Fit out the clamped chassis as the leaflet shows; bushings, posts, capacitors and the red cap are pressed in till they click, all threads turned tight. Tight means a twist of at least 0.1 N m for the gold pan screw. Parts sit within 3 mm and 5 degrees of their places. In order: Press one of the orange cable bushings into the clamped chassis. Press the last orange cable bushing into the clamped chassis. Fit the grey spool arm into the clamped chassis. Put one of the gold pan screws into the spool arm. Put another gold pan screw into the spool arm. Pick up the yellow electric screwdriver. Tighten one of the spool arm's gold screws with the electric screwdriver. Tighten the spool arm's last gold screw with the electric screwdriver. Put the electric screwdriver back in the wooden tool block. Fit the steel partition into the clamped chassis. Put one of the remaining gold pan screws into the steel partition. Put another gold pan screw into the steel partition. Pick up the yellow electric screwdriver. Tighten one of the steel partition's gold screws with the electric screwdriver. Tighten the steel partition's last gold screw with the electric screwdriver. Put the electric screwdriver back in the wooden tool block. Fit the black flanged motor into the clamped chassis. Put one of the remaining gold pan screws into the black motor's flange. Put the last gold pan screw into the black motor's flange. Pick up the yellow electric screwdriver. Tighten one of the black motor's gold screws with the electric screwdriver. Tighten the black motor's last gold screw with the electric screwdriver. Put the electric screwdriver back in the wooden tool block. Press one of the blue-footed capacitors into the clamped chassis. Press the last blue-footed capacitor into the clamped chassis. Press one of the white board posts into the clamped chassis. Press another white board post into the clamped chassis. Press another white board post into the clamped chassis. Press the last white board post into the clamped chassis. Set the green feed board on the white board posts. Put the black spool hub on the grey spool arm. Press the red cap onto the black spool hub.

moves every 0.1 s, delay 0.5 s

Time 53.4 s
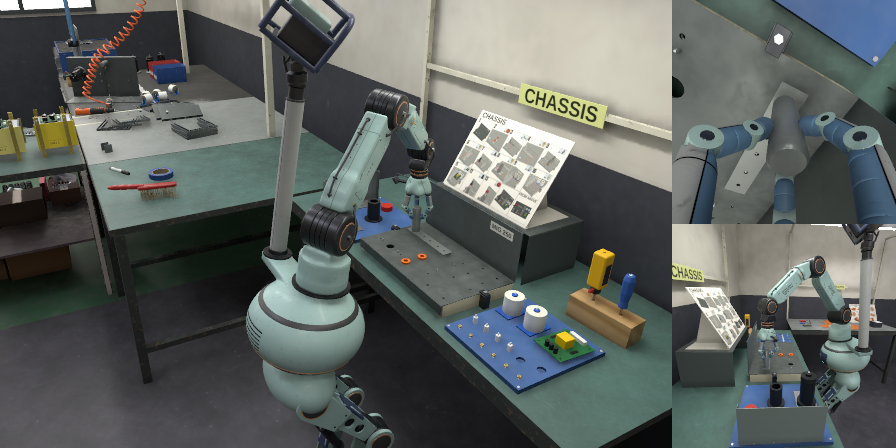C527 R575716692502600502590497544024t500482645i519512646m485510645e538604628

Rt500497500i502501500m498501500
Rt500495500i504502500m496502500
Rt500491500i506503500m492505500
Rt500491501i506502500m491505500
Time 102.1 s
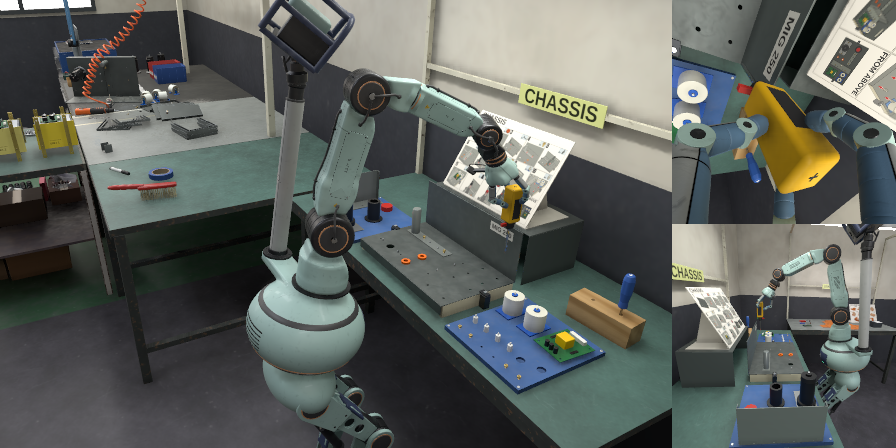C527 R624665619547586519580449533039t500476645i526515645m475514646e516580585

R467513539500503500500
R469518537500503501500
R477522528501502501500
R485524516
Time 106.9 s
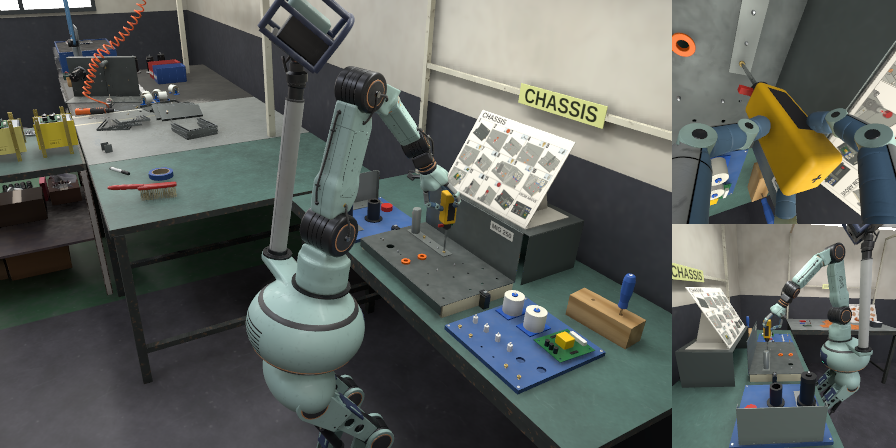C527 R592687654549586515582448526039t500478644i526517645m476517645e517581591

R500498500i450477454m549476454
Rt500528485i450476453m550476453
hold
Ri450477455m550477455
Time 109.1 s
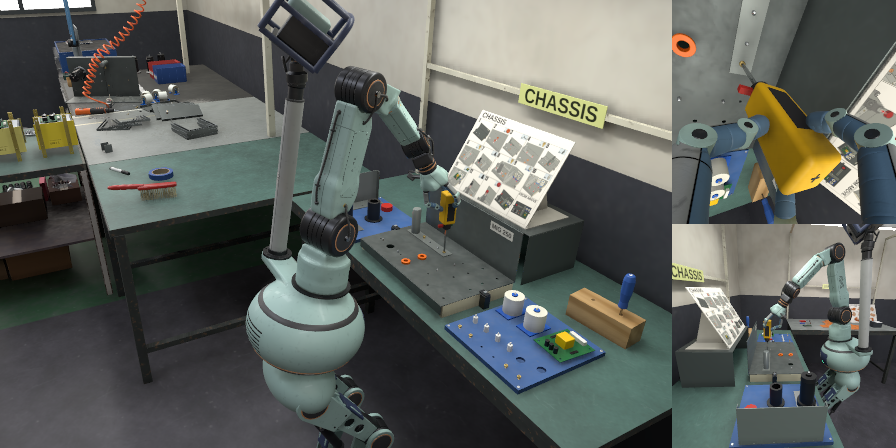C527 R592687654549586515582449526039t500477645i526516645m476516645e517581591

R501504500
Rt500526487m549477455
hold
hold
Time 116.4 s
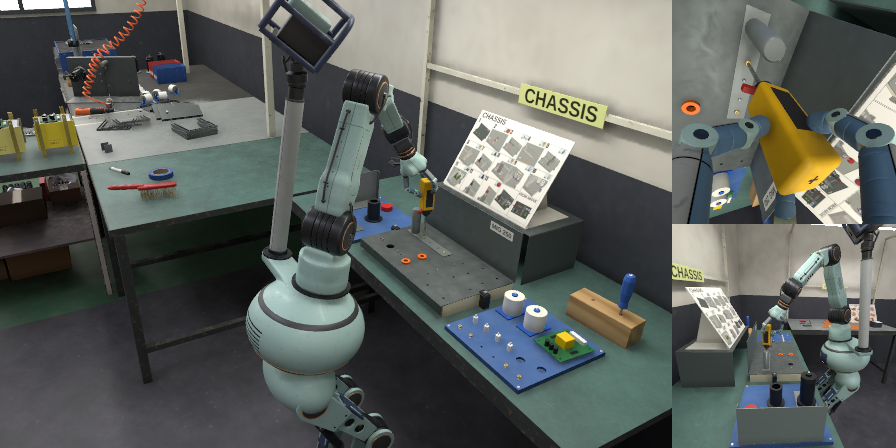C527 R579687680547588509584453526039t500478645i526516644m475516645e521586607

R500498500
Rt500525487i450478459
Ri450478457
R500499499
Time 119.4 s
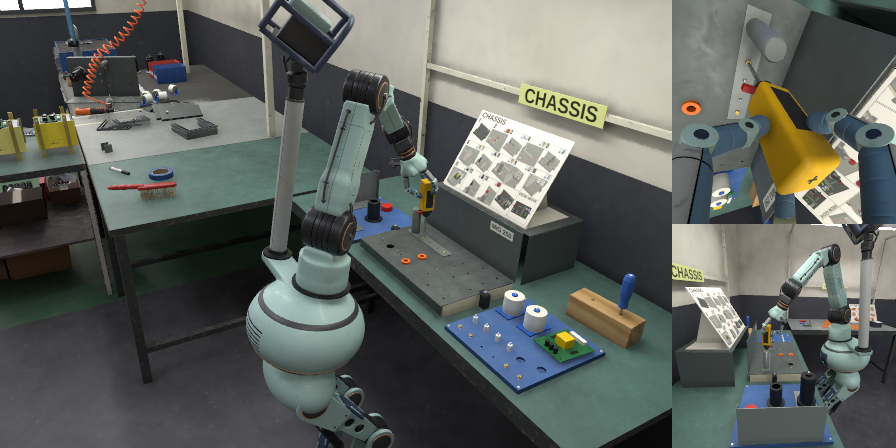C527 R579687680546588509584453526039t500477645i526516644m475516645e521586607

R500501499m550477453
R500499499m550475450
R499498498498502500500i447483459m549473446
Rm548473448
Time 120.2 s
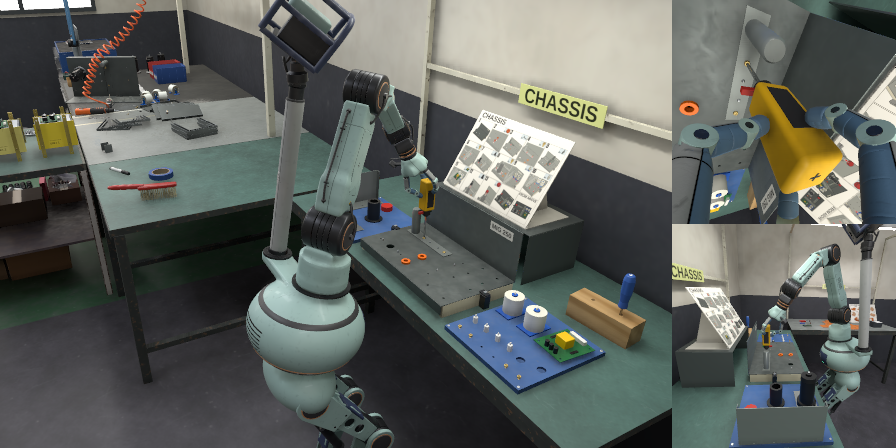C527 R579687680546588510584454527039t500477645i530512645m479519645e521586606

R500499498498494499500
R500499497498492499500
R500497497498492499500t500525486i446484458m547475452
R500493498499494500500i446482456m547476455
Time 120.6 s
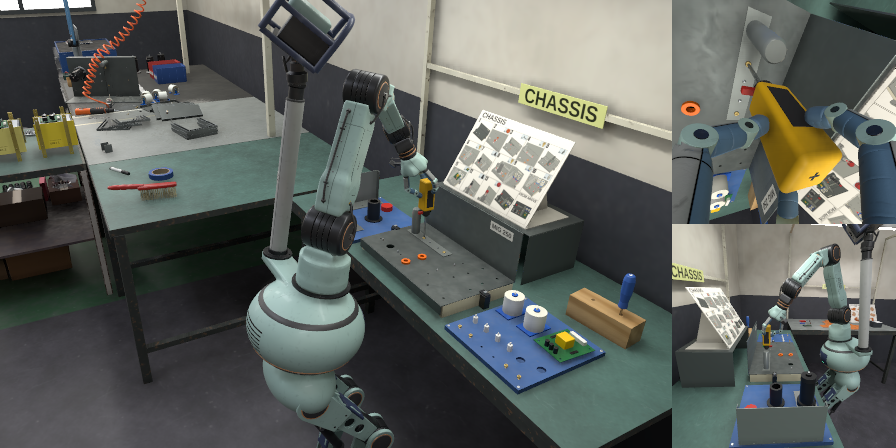C527 R579687680545589510584454527039t500477645i529512645m479518645e521586606

R500487499499498500500
R501481498
R505478496
R513478485
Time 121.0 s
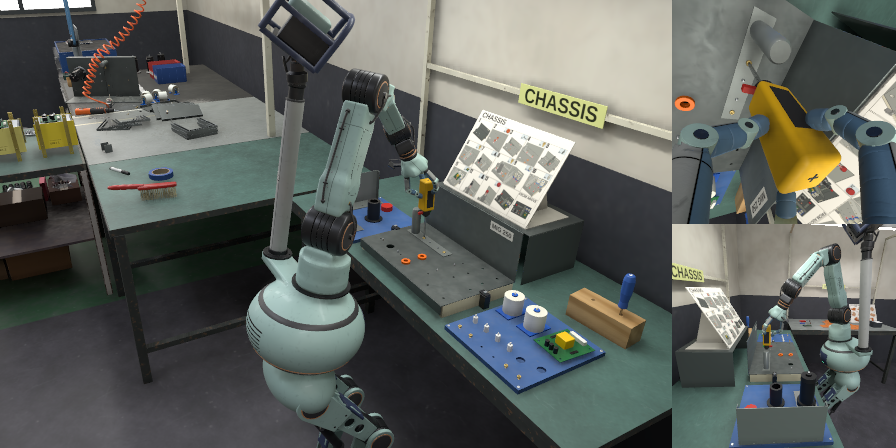C527 R579687680544589515580454538039t500477645i527515645m476515645e521585604

R520479474500499500500
R526480465
R528483460
R528487459501499500500
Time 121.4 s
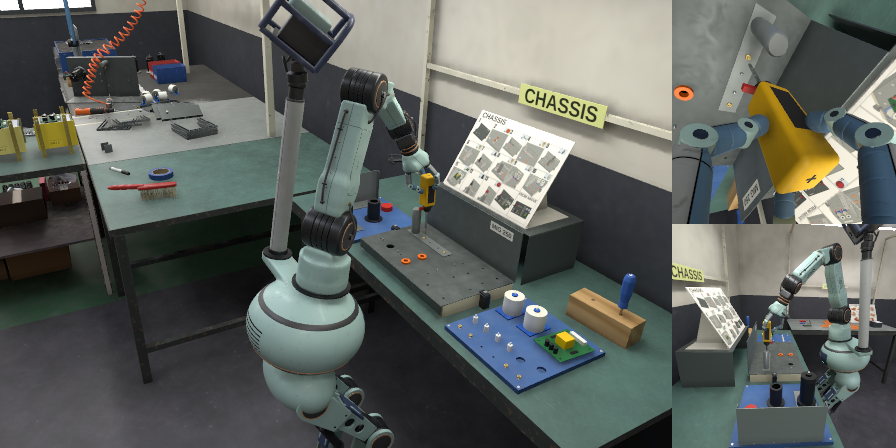C527 R580680679544589514580454539039t500477645i526515645m475514645e519583600

R528490458
R529491456t500525487i449480457m550479455
R529492457
R529493457500499500500
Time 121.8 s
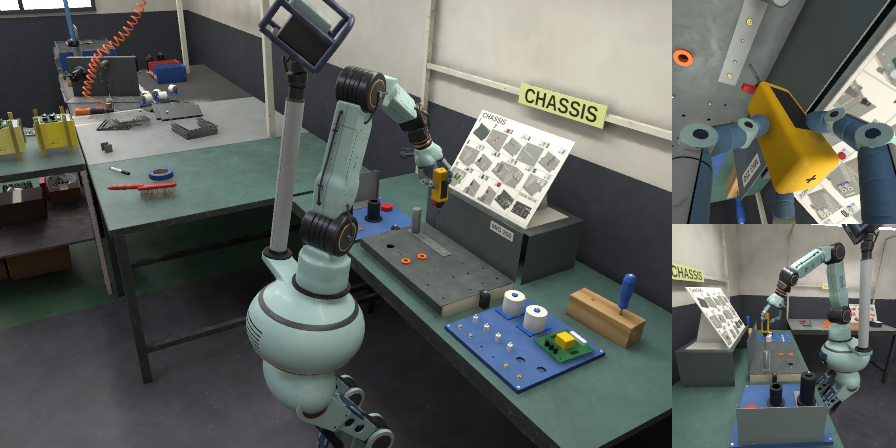C527 R591672665544589515579454540039t500477645i526515645m475514645e516581591

R530494457
R531495457500499499500
R531496459
R532495459500499500500
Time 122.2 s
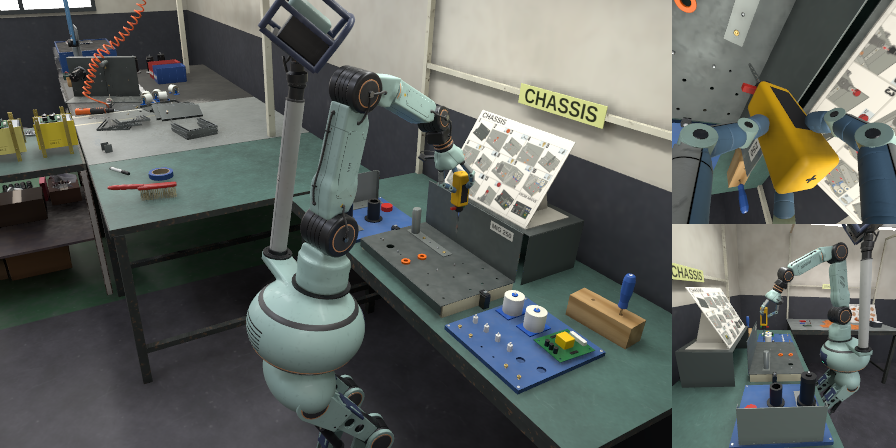C527 R603668646543589516579454540039t500477645i526515645m475514645e513579586

R533495460
R534496461
R536496462500499499500
R538496463
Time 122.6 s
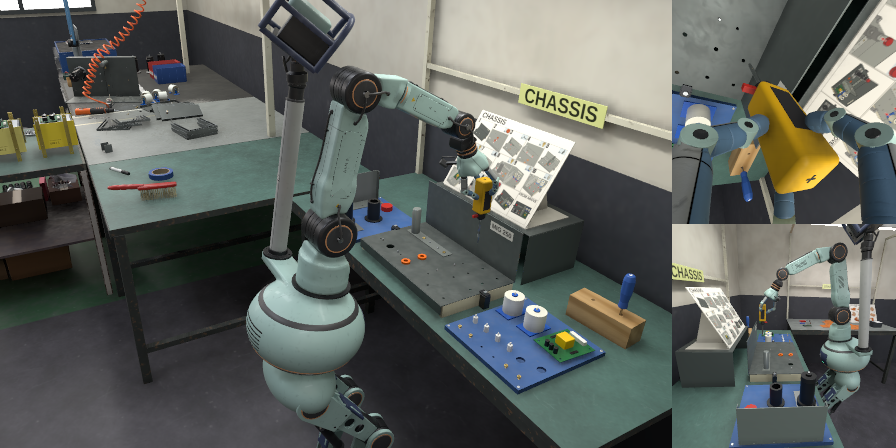C527 R617666627543588518578454541039t500477645i526515645m475514645e515580585

R539496464
R539497466500499500500
R541497467
R543498469
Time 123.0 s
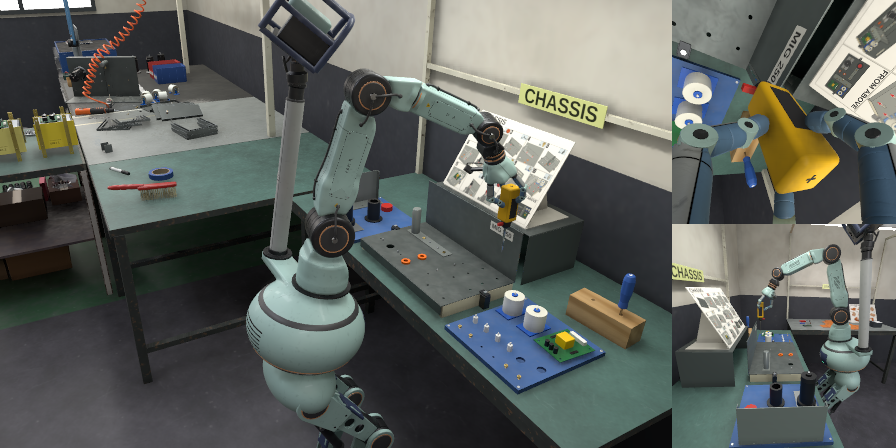C527 R632664610542589519578454542039t500477645i526515645m475514645e524582586

R544500472501499499500
R544502474
R545504475
R546507476500500499500
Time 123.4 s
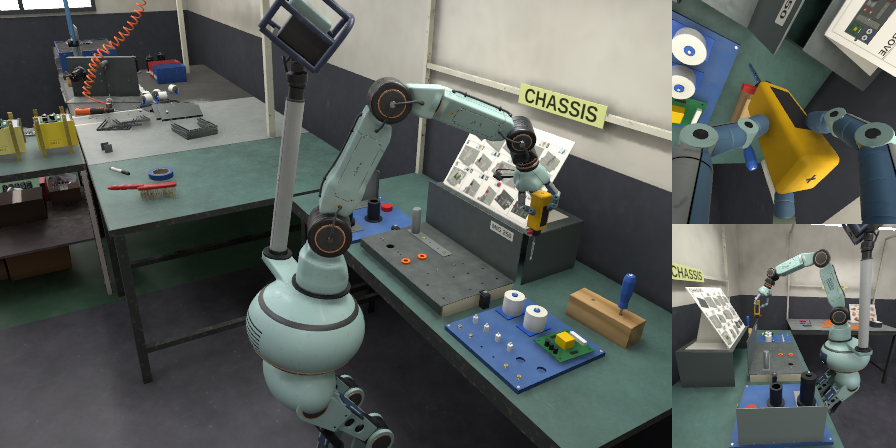C527 R650663595541589520578454543039t500477645i526515645m475514645e539588583

R544512478500499500500
R536517482
R526520487
R514517493500500498500
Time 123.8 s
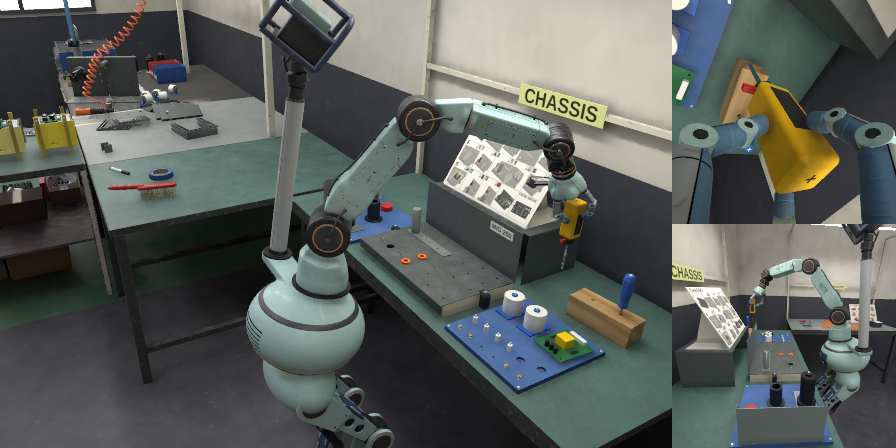C527 R669664583541589521577454544039t500477645i526515645m475514645e557599578

R504513498
R500506500
hold
hold
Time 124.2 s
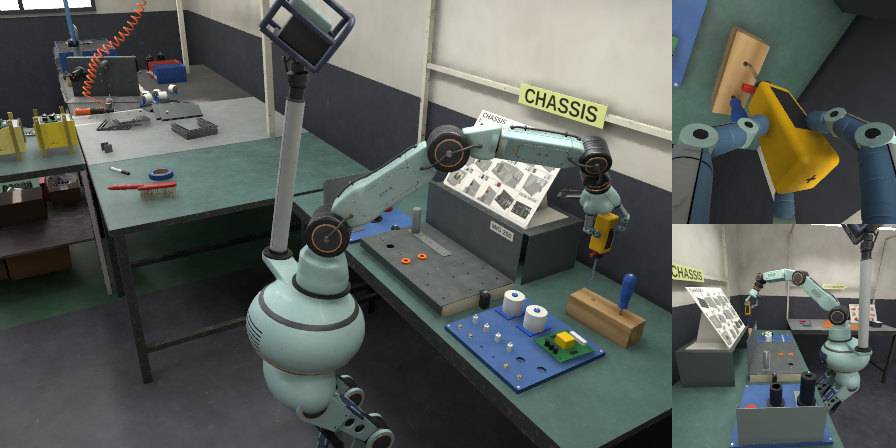C527 R685672575540589522577455544039t500477645i526515645m475514645e573616572

hold
R499502501500499500500
R499506502499498500500
R500510502499497500500
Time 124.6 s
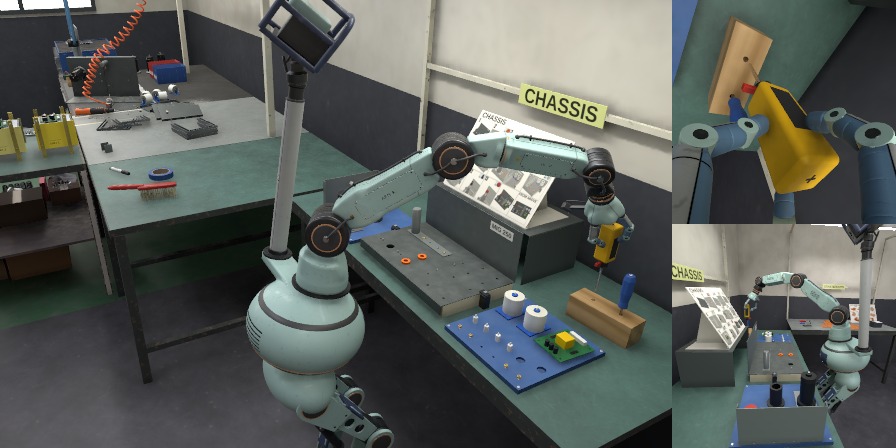C527 R686676574541589522577454545039t500477645i526515645m475514645e574617572

R500512501499497500500
R499512500
R499511500
R500513500
R500518500
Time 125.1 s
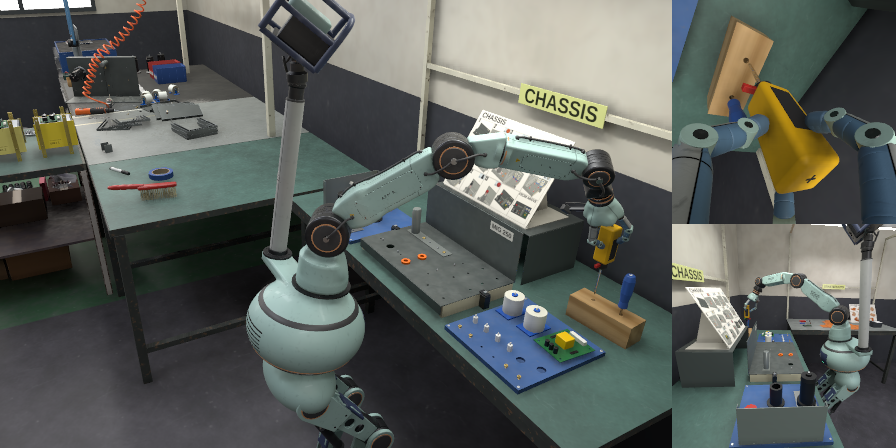C527 R686679575540589522575454547039t500477645i526515645m475514645e574618572

R500522500
R499523500
R499521500
R499517500
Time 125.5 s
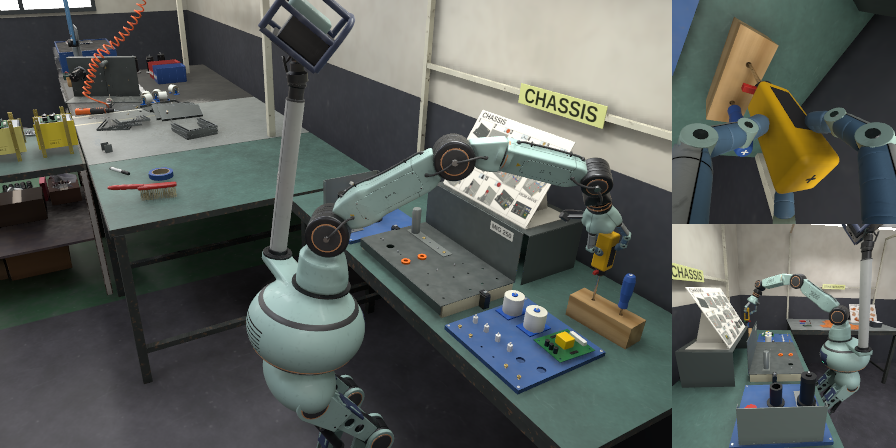C527 R686686575540589522575454548039t500477645i526515645m475514645e575619572

R500511501
R500507501t500519491i456480468m543480467
R500503500t500507497i483494494m517493493
R499501500t500499500i501500500m499500500
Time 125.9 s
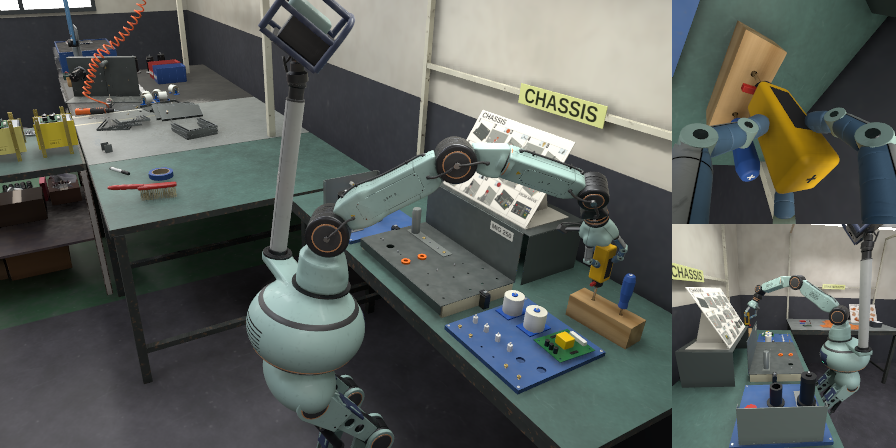C527 R686695575540589522575454548039t500477645i526515645m475514645e576621573

Rt500498500i502502500m498502500
Rt500496500i503503500m497502500
Rt500484500i511507501m491506500
Ri512507501m489506500
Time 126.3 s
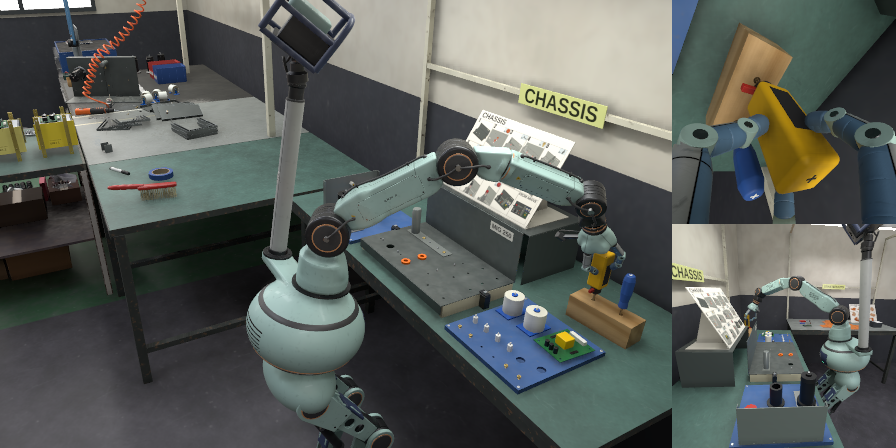C527 R686698575540589522575454548040t500475646i526515645m474515646e577622573

Ri507504501m493504500
Rt500497501i500500501m498501501
hold
hold
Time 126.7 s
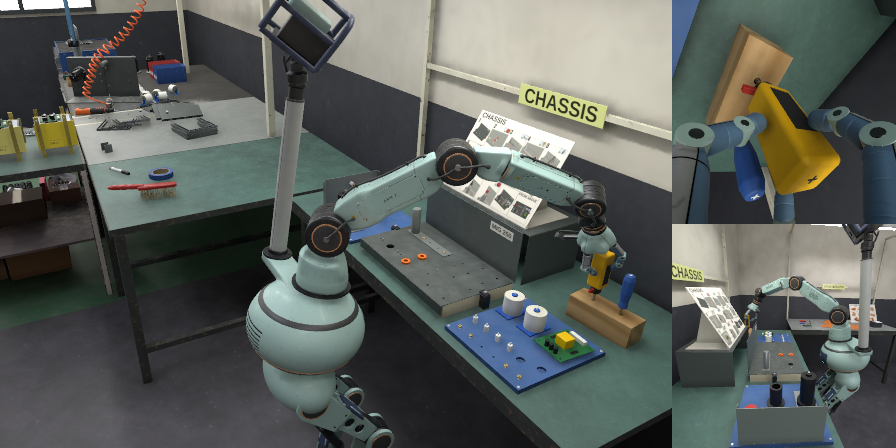C527 R686698575540589522575454548051t500469646i531518645m470517646e577622573

Rm501499500
hold
hold
R498494498
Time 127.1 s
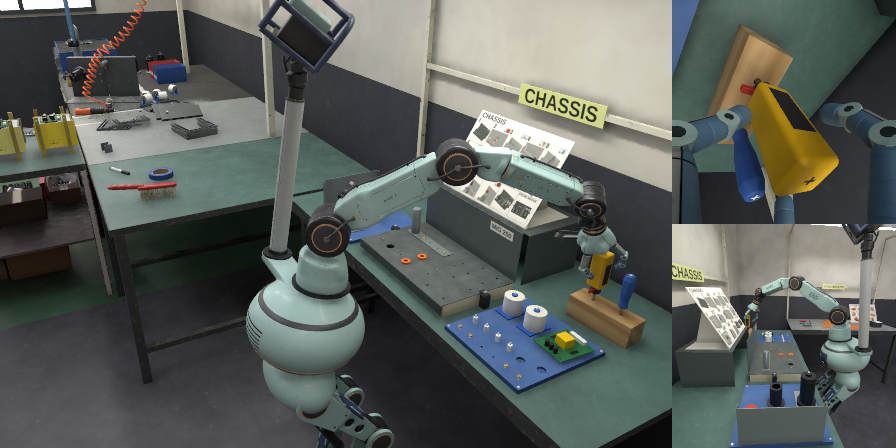C527 R686698575540589522575454548067t500459647i536521647m464521647e577622573

R495488497
R492483496
R490480495
R490479495
R491478495t500507500i495497500m505497500
R490478495t500513500i489494500m511494500
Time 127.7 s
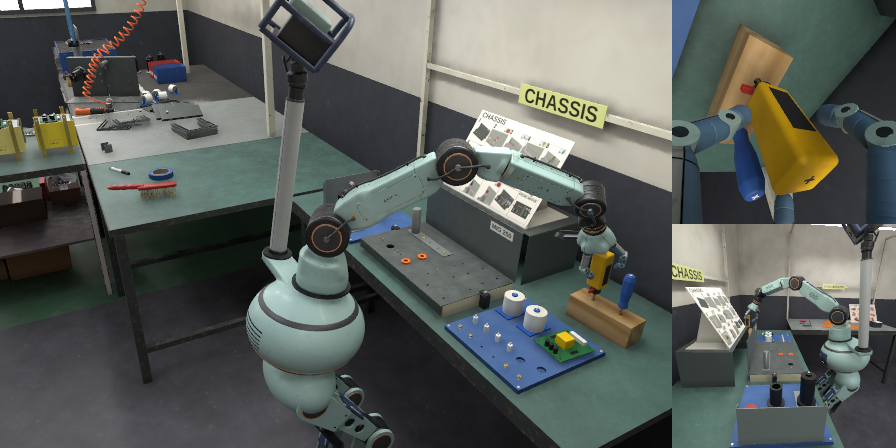C527 R685697575540589522575454548067t500459647i536521647m464521647e576620572

R488479498499499500500t500513500i489494500
R481482507499496501500t500513500i489494500m511494500
R473485517499494502500t500506500i494496500m509495500
R467490528498491503500t500505500i495497500m505497500
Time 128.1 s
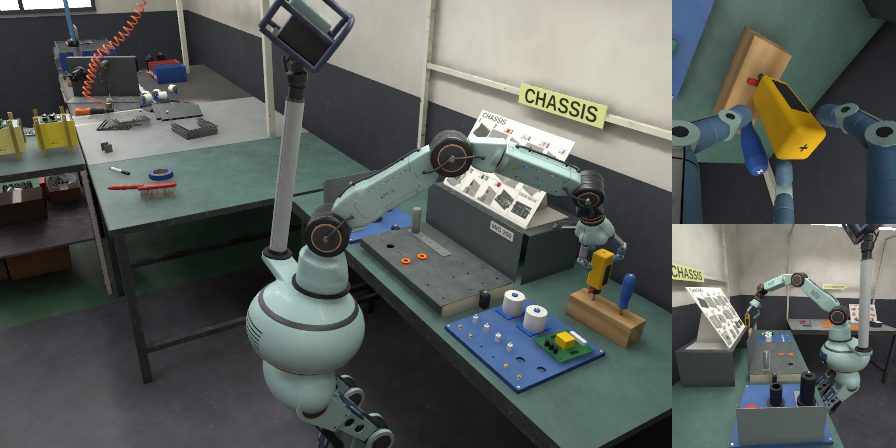C527 R681687572540589522575454548064t500461647i535520647m465520647e571614572

R464494536498489503500t500502499i498499499m502499499
R463499538498489504500t500509497i490494496m508495496
R463501539498490504500t500501500i499499500m501499500
R464503540498490503500t500506498i492495497m508496497
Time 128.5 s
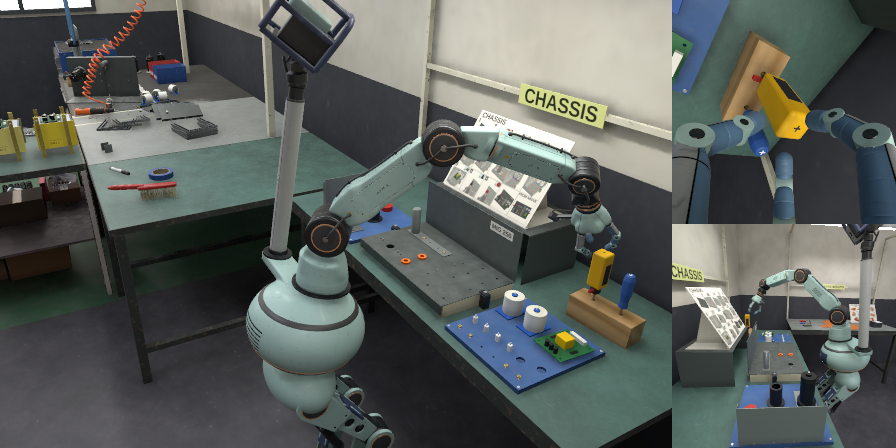C527 R672679575538589523573456552035t500476647i523513647m477513647e564605574

R464504541498489503500t500496502i502501502m498501502
R465504541498489503500t500497501
R466504540498490503500
R465505541497490503500
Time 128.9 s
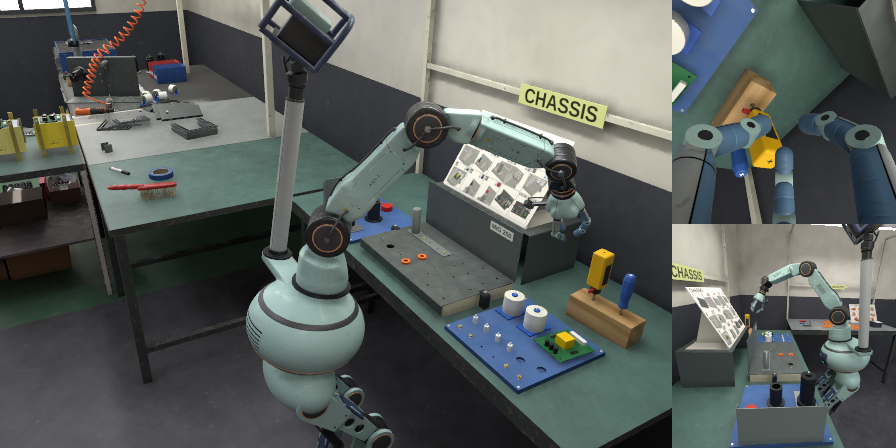C527 R656678591531592525565461565021t500482645i516509645m483509645e554596581

R464506541497490503500
R465506540498490503500
R465505540498490502500
R466505540498490502500
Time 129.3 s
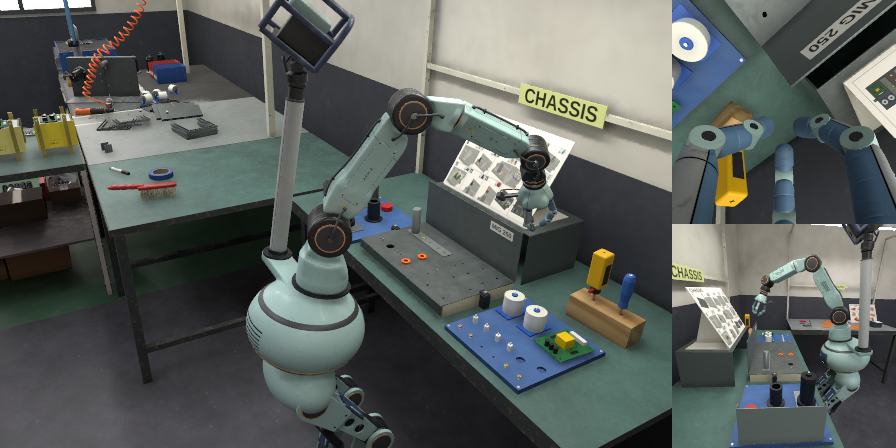C527 R641680609524594526556465575025t500479647i518510647m482510646e545591586

R465505540498490502500
R465506540497490502500
R465506541497490502500
R466506541498490502500
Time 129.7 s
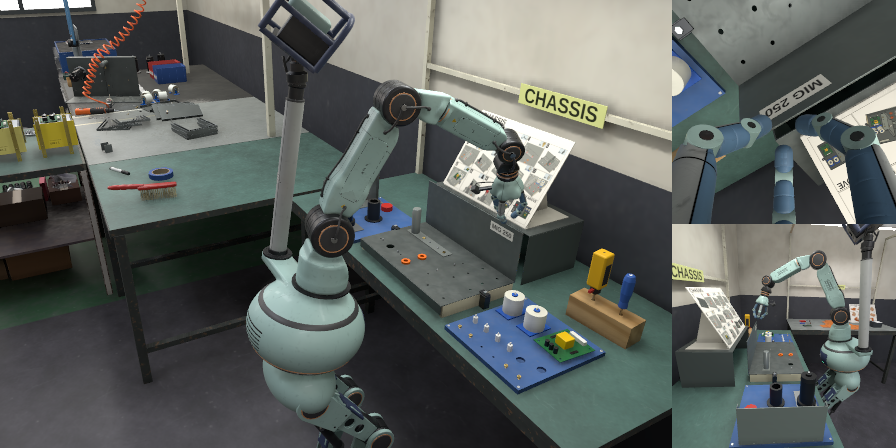C527 R627682625517595525546470583026t500479647i518510647m482510647e537588591

R465506540498490502500
R464506540497490502500
R465506540497491501500
R465505540497491501500
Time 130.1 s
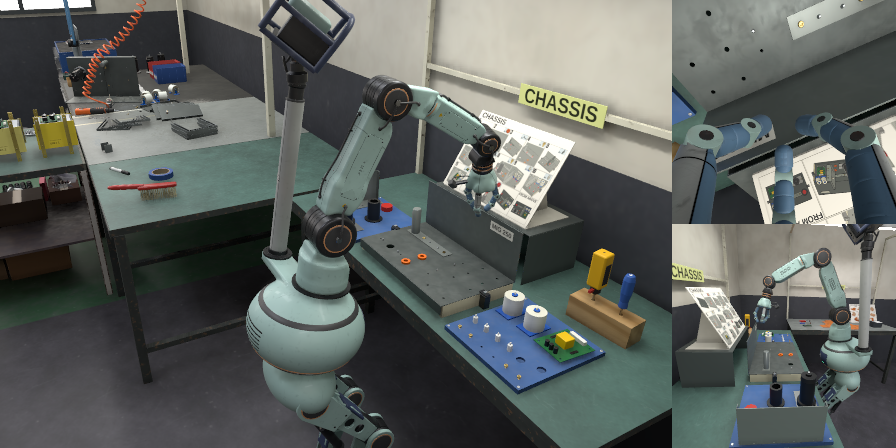C527 R612684642512597523534475591026t500479647i518510647m482510647e533586595

R465505540497490501500
R465506540498489501500
R465507540498489501500
R465506540497490501500
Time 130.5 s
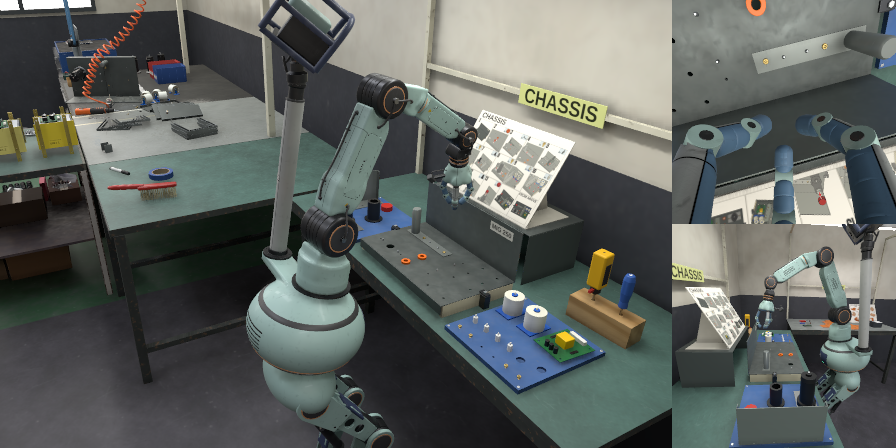C527 R594688662506598519519480596026t500479647i518510647m482510647e531587600

R465506541497490501500
R464507541497489501500
R465507540497489500500
R466507540497489500500
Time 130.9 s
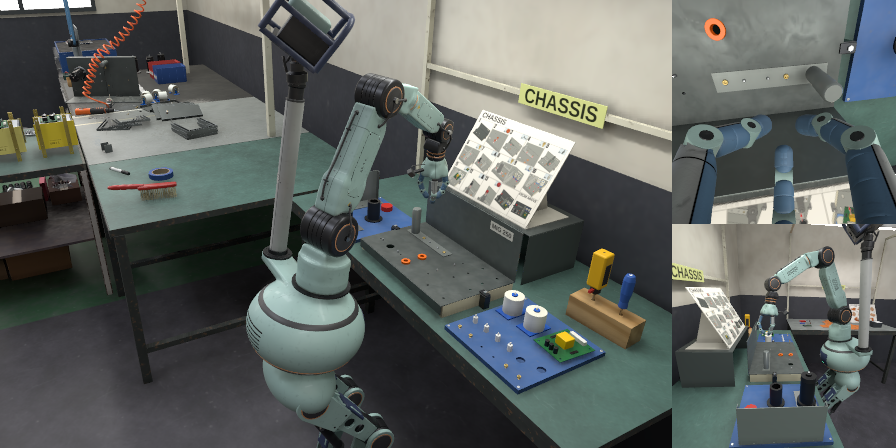C527 R578690680503599515504484599026t500479647i518510647m482510647e530589608

R466508541497490500500
R466509541498490500500
R467509540498491500500
R469509539498493500500
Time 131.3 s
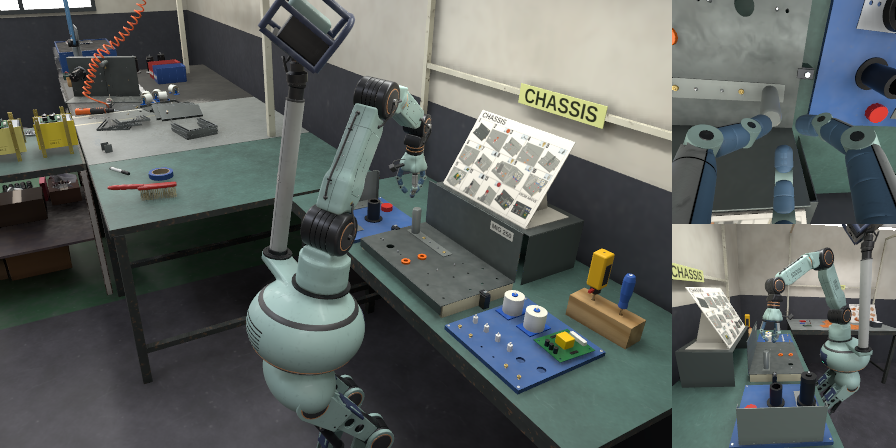C527 R563693698500599510488490599026t500479647i518510647m482510647e528594620

R472508534499495500500
R480505524500497500500
R487502514
R494500506
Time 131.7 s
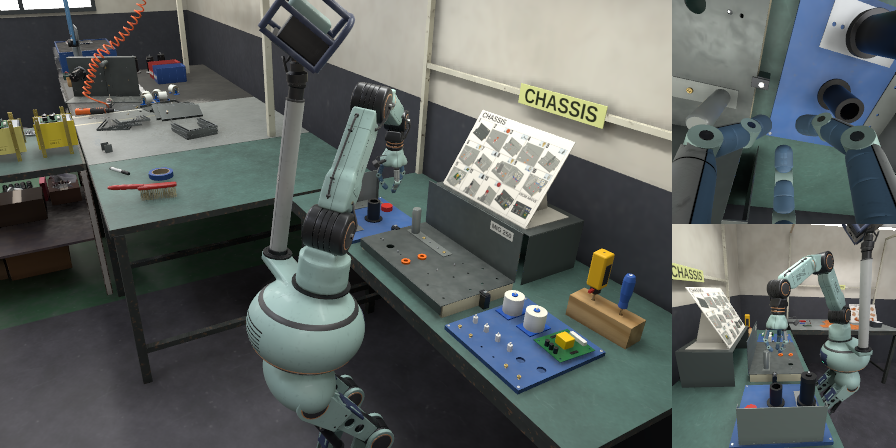C527 R550696713500600506475494597026t500479647i518510647m482510647e525602634

hold
R500500500
hold
hold
